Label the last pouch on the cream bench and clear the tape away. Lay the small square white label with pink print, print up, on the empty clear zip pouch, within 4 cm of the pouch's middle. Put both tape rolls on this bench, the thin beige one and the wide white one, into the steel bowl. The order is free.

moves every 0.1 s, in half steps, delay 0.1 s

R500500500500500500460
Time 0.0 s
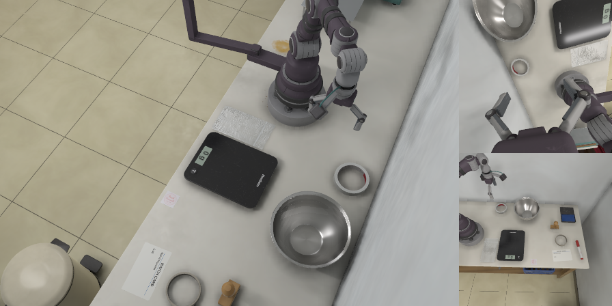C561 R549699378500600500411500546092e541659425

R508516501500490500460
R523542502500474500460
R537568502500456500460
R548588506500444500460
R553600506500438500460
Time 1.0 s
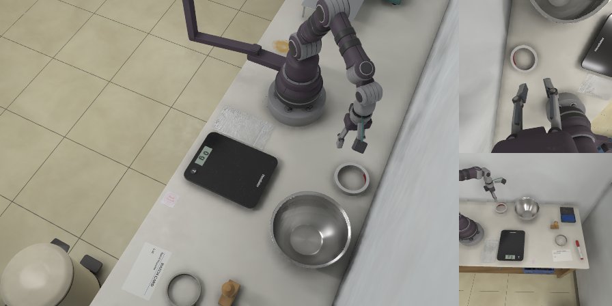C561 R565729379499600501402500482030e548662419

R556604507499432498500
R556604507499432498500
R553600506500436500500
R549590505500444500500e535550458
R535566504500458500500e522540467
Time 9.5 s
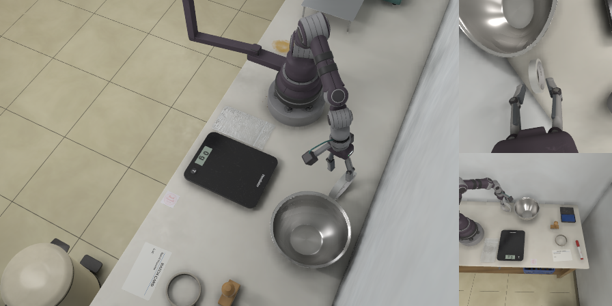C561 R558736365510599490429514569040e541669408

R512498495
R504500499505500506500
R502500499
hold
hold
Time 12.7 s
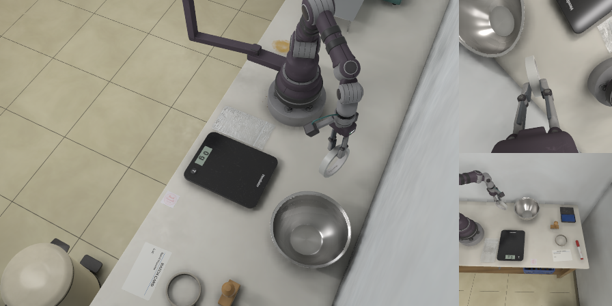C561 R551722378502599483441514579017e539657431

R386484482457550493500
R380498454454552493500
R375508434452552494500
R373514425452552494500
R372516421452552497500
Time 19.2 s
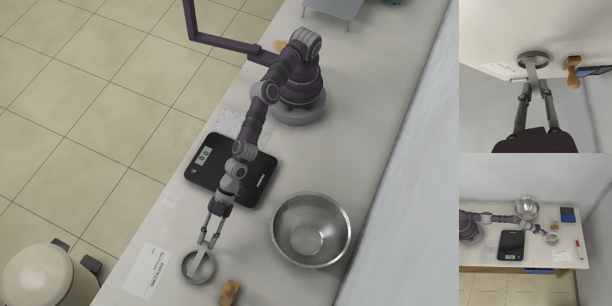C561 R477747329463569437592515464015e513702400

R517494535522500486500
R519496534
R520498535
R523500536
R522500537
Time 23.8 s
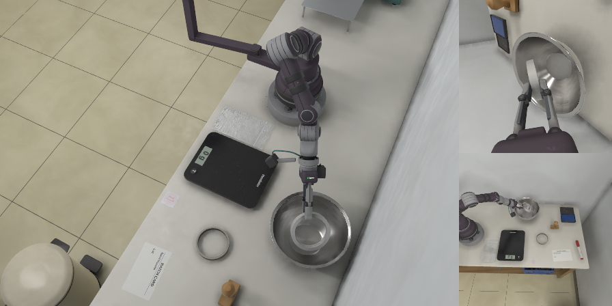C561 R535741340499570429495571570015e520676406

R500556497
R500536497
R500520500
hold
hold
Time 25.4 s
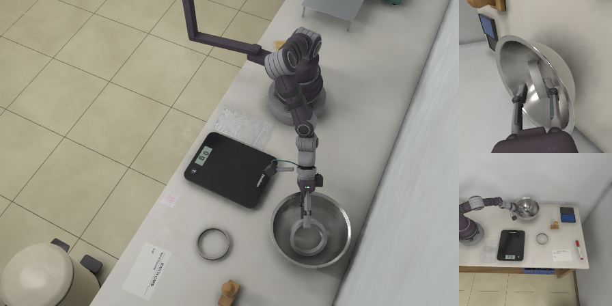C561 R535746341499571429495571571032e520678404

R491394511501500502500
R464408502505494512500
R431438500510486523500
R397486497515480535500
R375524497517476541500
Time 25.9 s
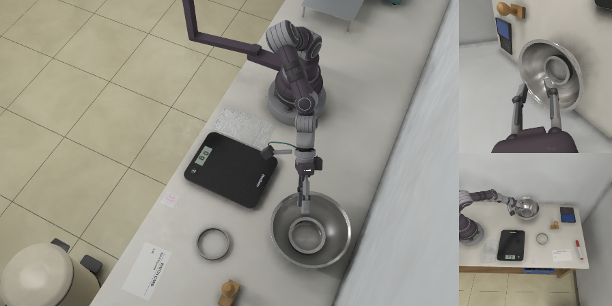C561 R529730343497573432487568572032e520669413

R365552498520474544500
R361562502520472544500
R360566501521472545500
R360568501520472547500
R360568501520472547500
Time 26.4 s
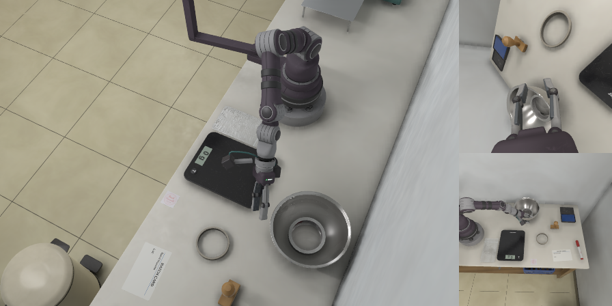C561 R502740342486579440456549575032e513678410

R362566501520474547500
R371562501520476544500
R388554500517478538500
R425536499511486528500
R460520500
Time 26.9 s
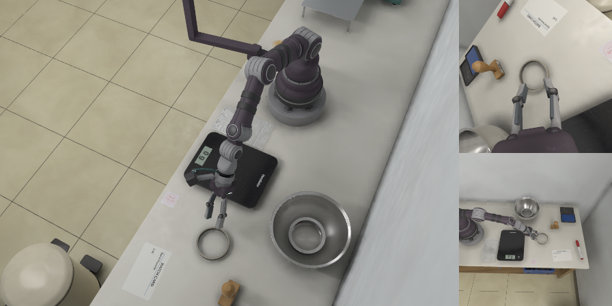C561 R476752342473580447432523570032e509693404

hold
hold
R499500498500500500500
hold
hold
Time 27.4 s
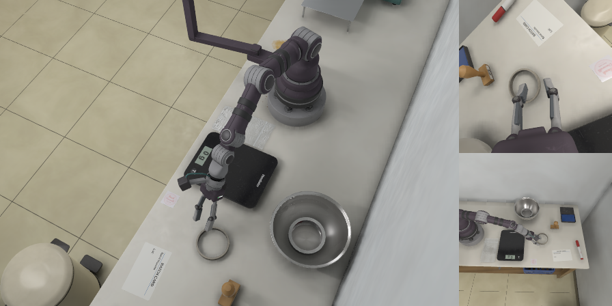C561 R473754342470580448430519569032e509695404

hold
hold
R496518495500500500490
R494536490
R491548487
R491546487
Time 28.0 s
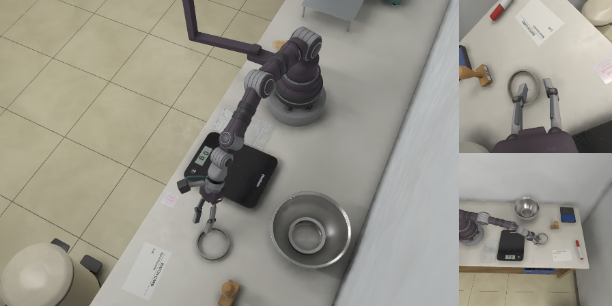C561 R472758341471580448430519569027e509700402

R495532491
hold
R499506498
hold
hold
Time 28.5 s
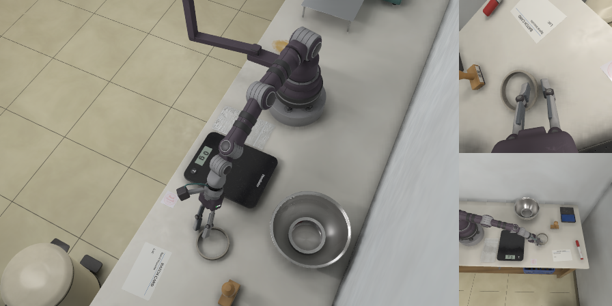C561 R471762340470580448430519569022e510707402

hold
hold
hold
R500500500500500500478
hold
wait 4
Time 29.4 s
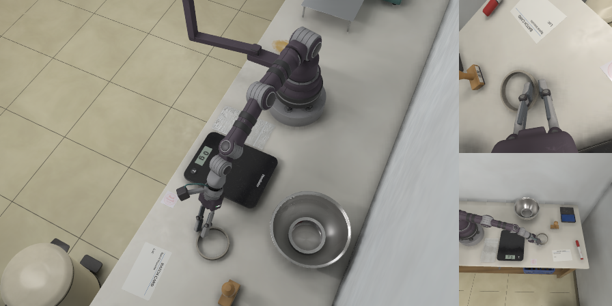C561 R471762340470580448430519569005e510707402

hold
hold
R503484500
R508454503
R525424505501494502500
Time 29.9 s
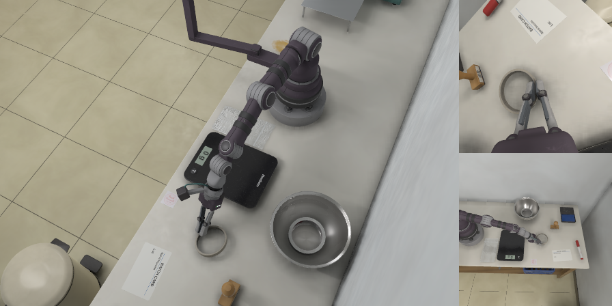C561 R472761340470580448430519569003e510704402

R551406503501482504500
R577402499504470507500
R594402495504464507500
R605408493505460509500
R613414492504458510500
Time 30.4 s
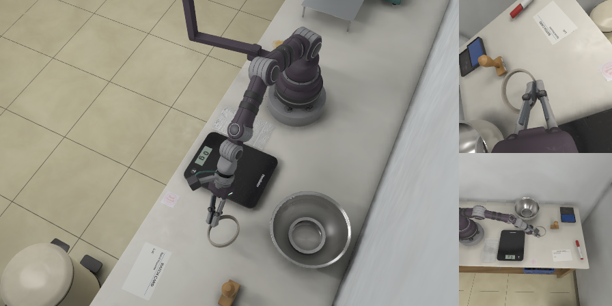C561 R483743340475580445420515558003e514682405

R622430491505454512500
R630450490505450512500
R635476488505448512500
R638502488505446512500
R634520489505448512500
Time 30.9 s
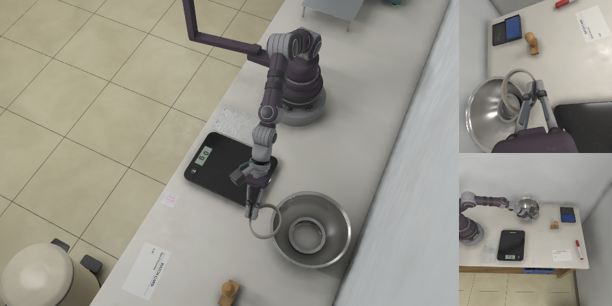C561 R508731338487580441405507529003e523673408

R622530491506452510500
R595526494504462507500
R558518497
R527508498501490502500
hold
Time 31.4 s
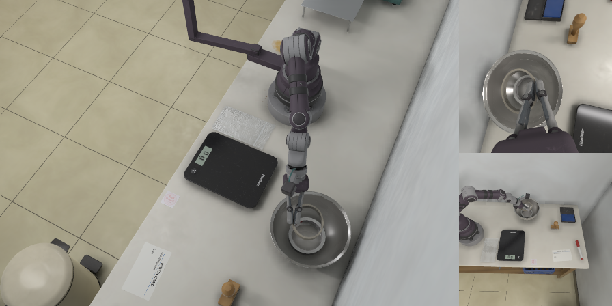C561 R528736336499581442400500503003e528673405

hold
R500500500
R500506500
R497530497
R498558494500498500500
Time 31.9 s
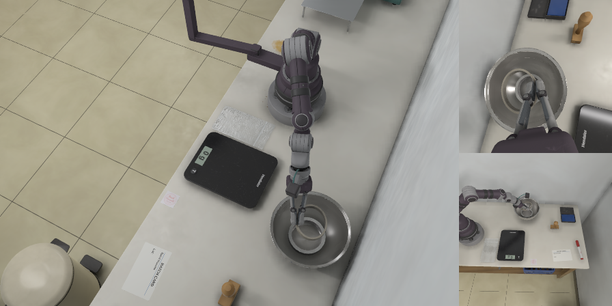C561 R529737336499581442400500503003e528674404

R498578491
R498586491
R498578494500498500500
R497564497
R499540498
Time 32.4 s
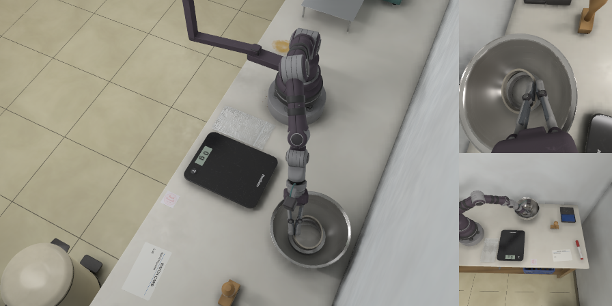C561 R528752334500581442400500501003e527683399

hold
hold
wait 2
R501502502500500500515
hold
hold
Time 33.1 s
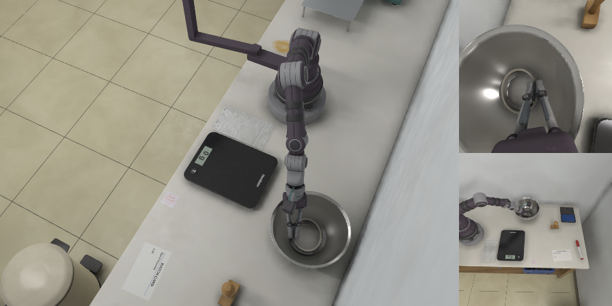C561 R528755335500581442400500501004e527685398

R500500500
hold
hold
R498486504
R499460511e493470519
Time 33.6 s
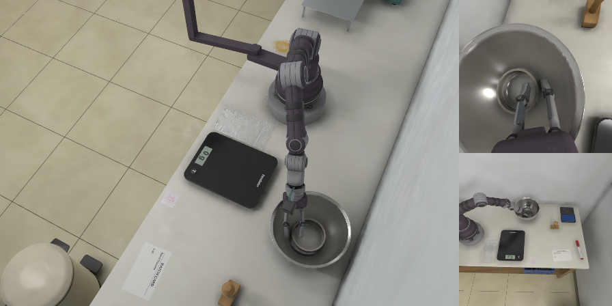C561 R528755335500581442400500501021e527685398

R496430511
R491406505
R477406501496508495500
R457424506490522482500
R435452514482536470500
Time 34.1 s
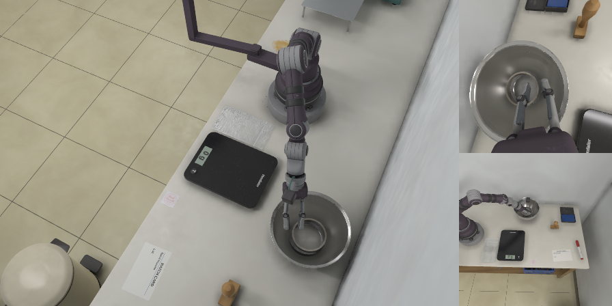C561 R526740336499581441400501503021e525675405

R418476524478546463500
R404494530476550460500
R397506534474552459500
R397514534473554457500
R401520533473554457500
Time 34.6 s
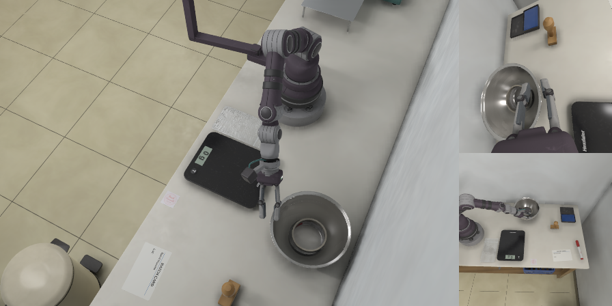C561 R509737341499571430410529531021e514674412

R404524533473554457500
R403526535473554460500
R401528536474554459500
R400530534474554459500
R398532536473554457500
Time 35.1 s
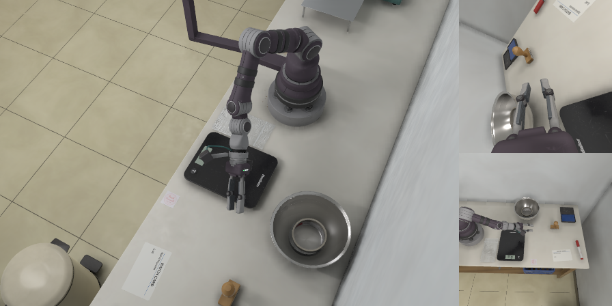C561 R489742348489559420439560552021e503681418

R397532534473554457500
R398532536474554459500
R398532536474554459500
R398532536474554459500
R398532536473554460500
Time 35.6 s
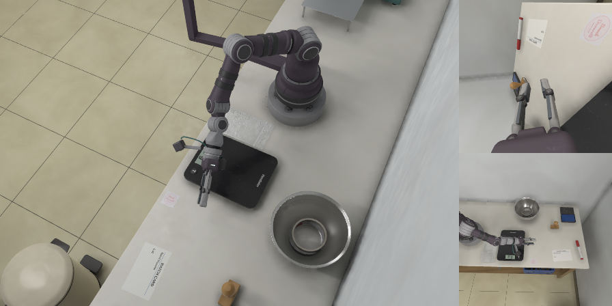C561 R469748355474549417481582554021e495693424

R404530533474550461500
R413528531477546464500
R433522524483534472500
R459514514490522482500
hold
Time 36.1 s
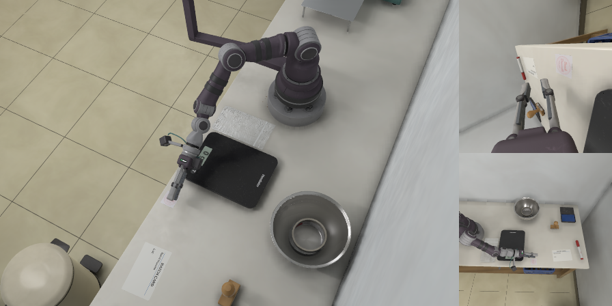C561 R451754361460544420518590540021e493703428

R494502502
hold
hold
R500514500501500502512
R502530499
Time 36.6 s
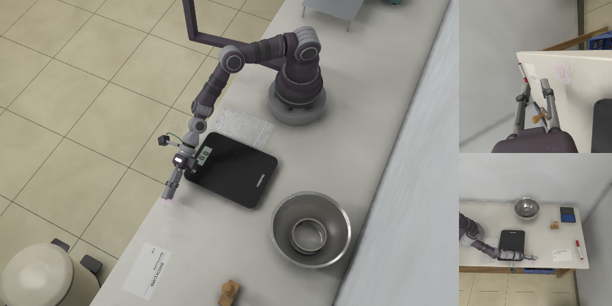C561 R450754361459544420521590539021e493704428

R502536499
R500530500
R498520504
R496512511
R493506519
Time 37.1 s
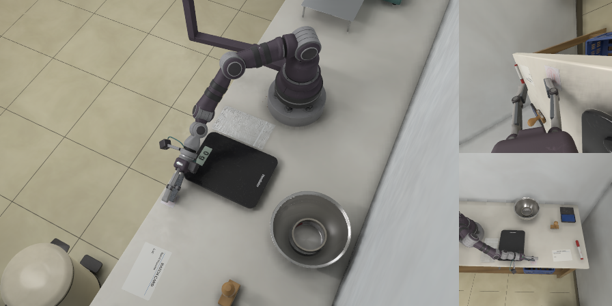C561 R450760361458544420520590539033e493709427

R490504528
R488502532
R488502535
R488500535
R486500533
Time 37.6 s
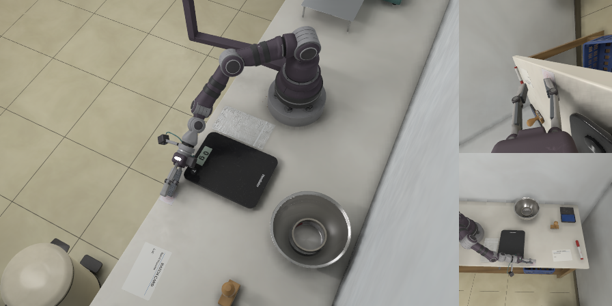C561 R448760367458544420520590539033e492709431

R490500525
hold
hold
hold
hold
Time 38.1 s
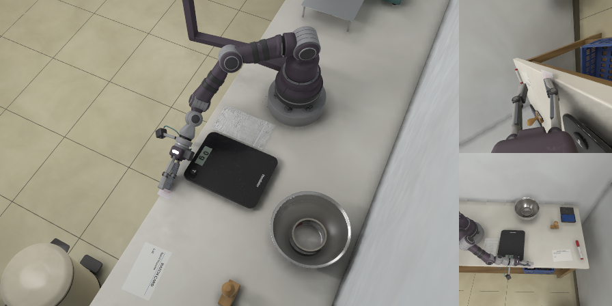C561 R446760371458544420520590539033e492708433

R496500511
R496500520
R496500520
R498502513
hold
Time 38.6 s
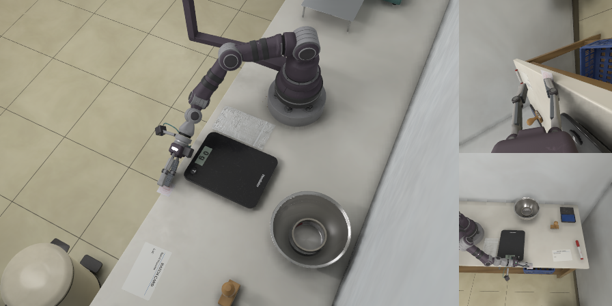C561 R446760373459544420520590539033e492708434

hold
hold
R500500500
R498494504497498500500
R499484511494496502500
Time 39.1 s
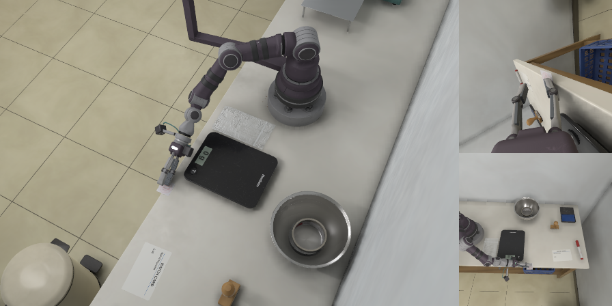C561 R446760374459544420520590539033e492708434

R495482525488492505500
R493486543481486509500e501532528
R492502549479484510500e510564526
R496526538483484507500
R500540516
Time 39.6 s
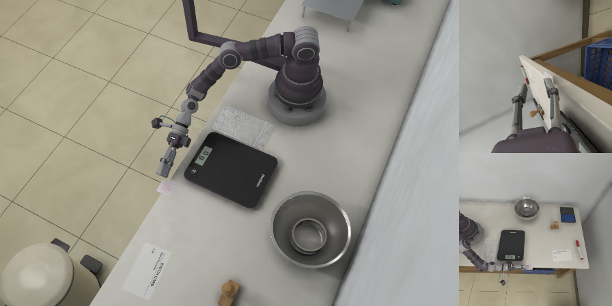C561 R444759381464533413513594530033e492716439

R499538493495494504500
R494526478
R489514472501502502500
R489508475
hold
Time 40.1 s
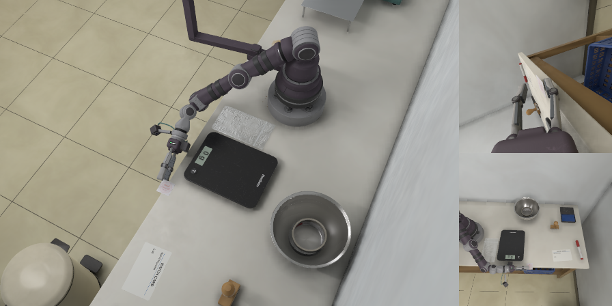C561 R444764378465531412511595529033e498729433

R498500491499500498500
hold
hold
R499500498
hold
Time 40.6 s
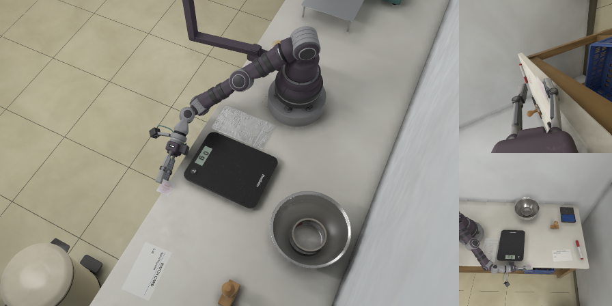C561 R443764377465531411512595528033e499729432

hold
hold
hold
R500500500500500500467
hold
hold
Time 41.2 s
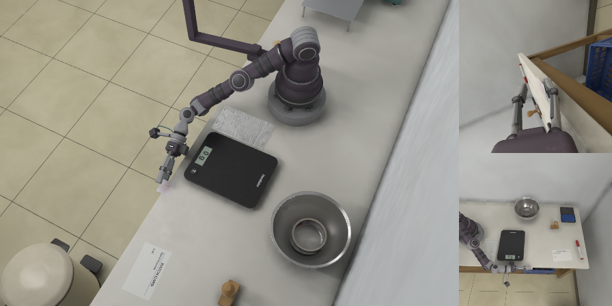C561 R443764376465531411512595528033e499729432

hold
hold
hold
hold
hold
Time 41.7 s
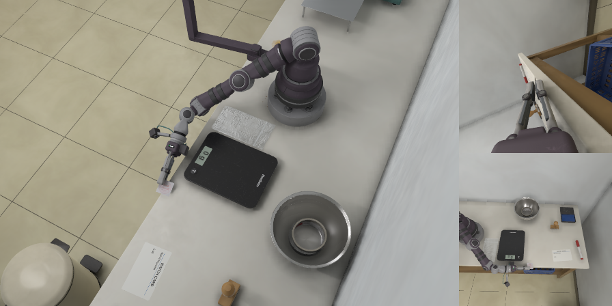C561 R443764376465531411512595528000e499729432

hold
hold
R500496497
R500480497501500502500e480470520
R503464500
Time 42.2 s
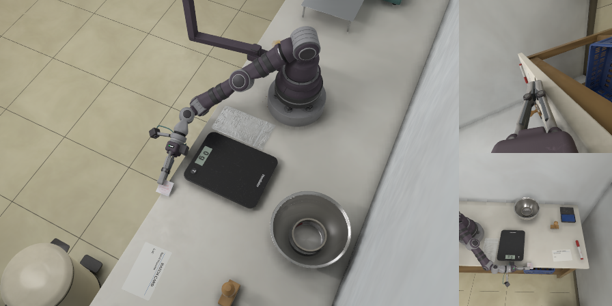C561 R443763376465531411511595529000e498728432

R507456508500498500500
R518458521503486500500
R531464529507468502500
R546472534512448505500
R557482541515436508500
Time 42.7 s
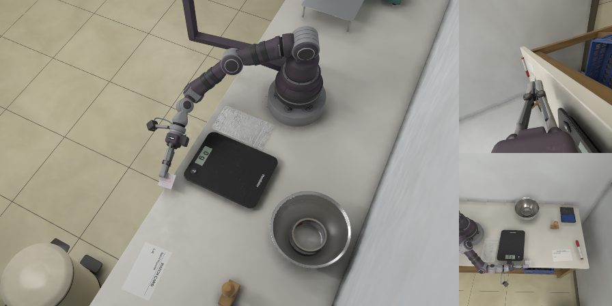C561 R447755379477533408506594533000e493717439

R562490547516430510500
R565494553516430510500
R566492554518428508500
R570490553517426507500
R570488553515426508500
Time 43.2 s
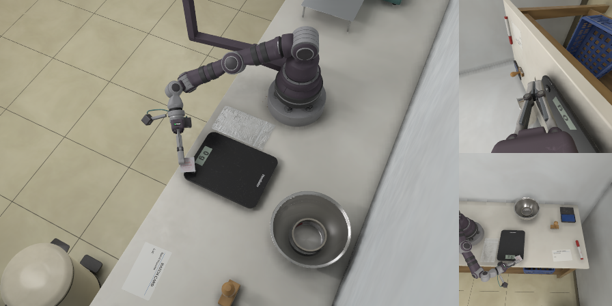C561 R459754389518545412482589541000e494720440

R570488550514426507500
R569488551514426507500
R569488551515426505500
R568488550515426505500e493472492
R565490550517426507500
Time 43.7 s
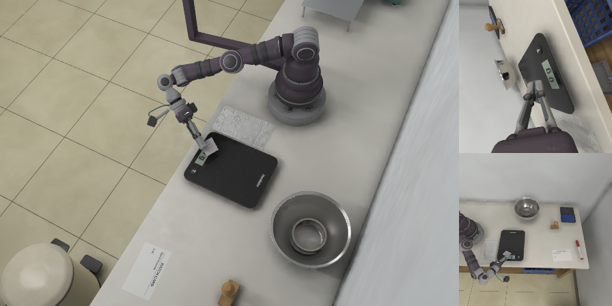C561 R473752399555555437457583535000e493716437

R561492548515426508500
R556494546515428508500e495456497
R558496548514432507500e494440505
R560500551514440507500
R565512560511458504500
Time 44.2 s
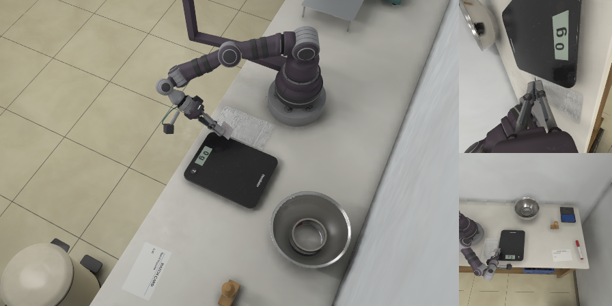C561 R484751408573564475439577518000e491706437

R568522565
R553520552502492499500
R533512532
hold
hold
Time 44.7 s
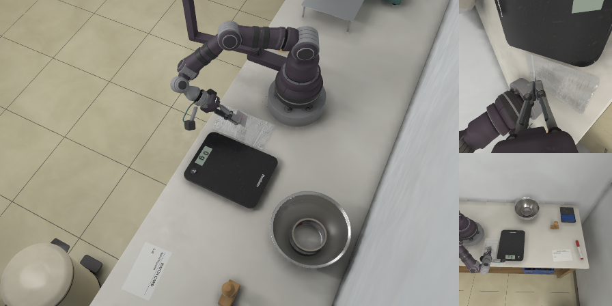C561 R494754417575564484437576514000e492696441

hold
hold
R502516499
R500530500
R500536500
R500532500
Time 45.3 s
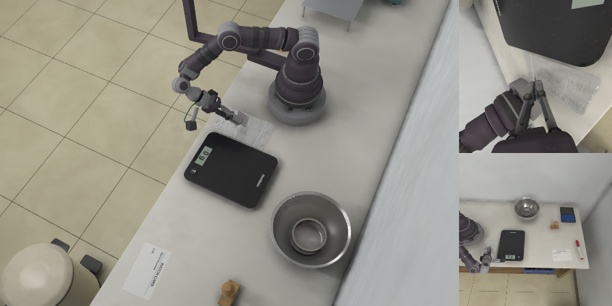C561 R494757417575564484437577514000e491699440

R500522500
hold
hold
hold
hold
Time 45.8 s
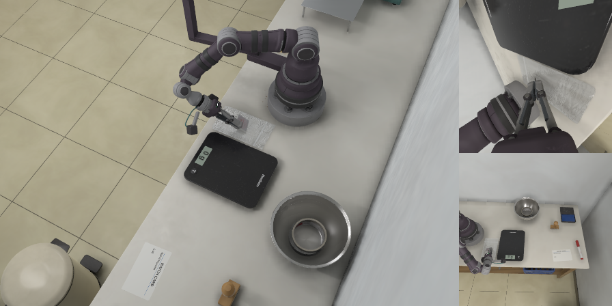C561 R494760417575564484437576514000e491701440

R500500500500500500510
R500500500500500500506
hold
hold
hold
hold
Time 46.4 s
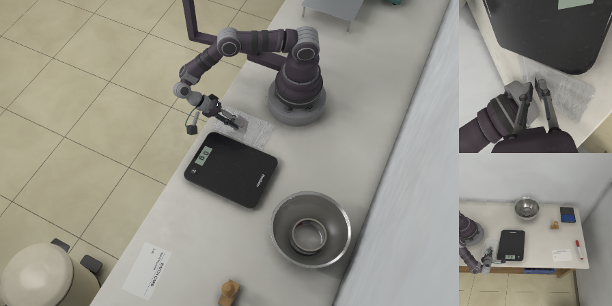C561 R494760417575564484437576514012e491701440

R490500501
R476500505
R464496508
R458490510
R463474509
R473450505
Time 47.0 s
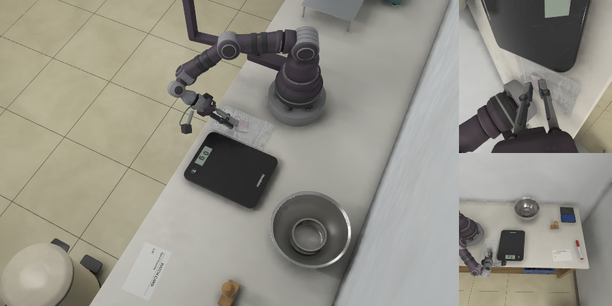C561 R488759418575564484437576514012e491707440

R484444503e500466503
R493458501
hold
hold
hold
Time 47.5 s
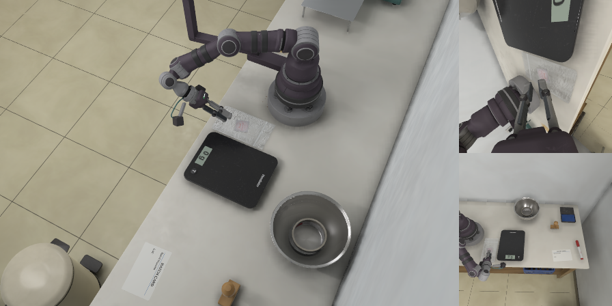C561 R486752419575564484437576514012e491702440

hold
R502474499500500500538
R503450500e507452505
R506430500e510436505
R506430500e512438505
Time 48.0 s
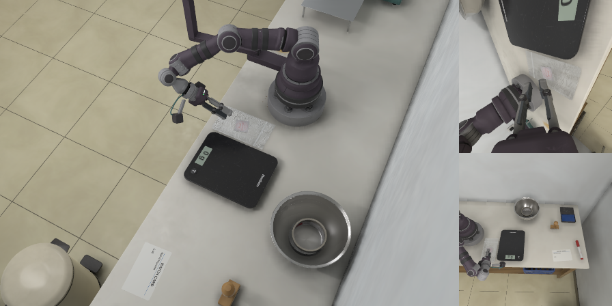C561 R486745419575565484437576514022e492697441

R506450500
R504472499
hold
hold
hold
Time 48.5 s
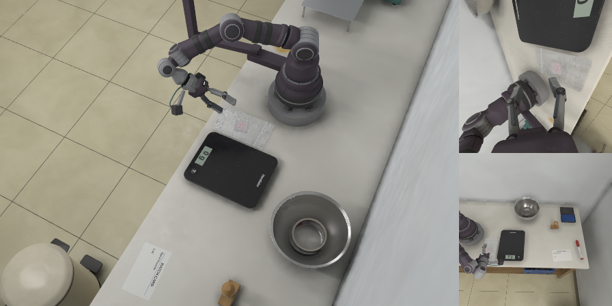C561 R487739419575564484437576514050e493691442

hold
hold
hold
hold
hold
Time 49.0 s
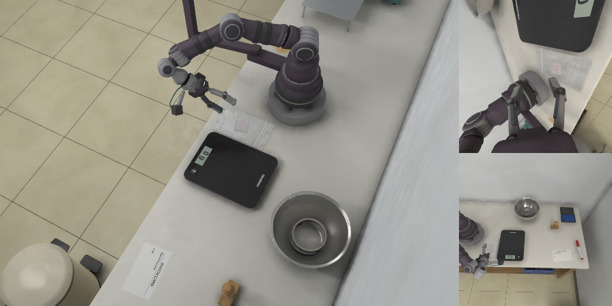C561 R487739419575564484437577514050e493691442

hold
hold
hold
hold
hold
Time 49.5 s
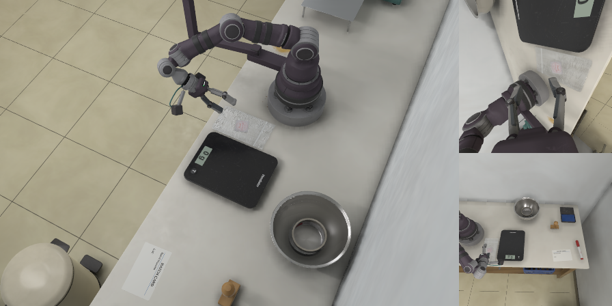C561 R487739419575564484437577514050e493691442

done
